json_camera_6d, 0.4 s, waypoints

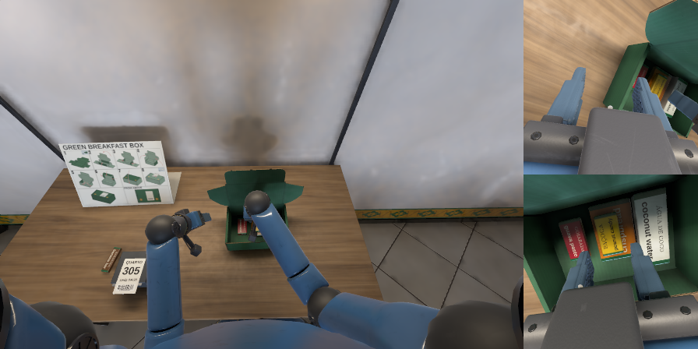R -15 173 834, -1 40 92, 100 -1 1, 47. L -223 167 759, 13 12 98, 90 -43 -7, 59. Base. Camera 880, 0 -62 -79
{"right": {"position": [-0.015, 0.173, 0.834], "rotation": [-0.015, -0.919, 0.395, 1.000, -0.010, 0.014], "gripper": 0.047}, "left": {"position": [-0.223, 0.167, 0.759], "rotation": [-0.418, -0.893, 0.166, 0.899, -0.434, -0.068], "gripper": 0.059}, "base": [0.000, 0.000, 0.000]}

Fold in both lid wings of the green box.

{"right": {"position": [0.032, 0.158, 0.807], "rotation": [0.381, -0.834, 0.398, 0.920, 0.385, -0.075], "gripper": 0.059}, "left": {"position": [-0.230, 0.149, 0.775], "rotation": [-0.727, -0.619, 0.297, 0.610, -0.781, -0.133], "gripper": 0.059}, "base": [0.000, 0.000, 0.000]}
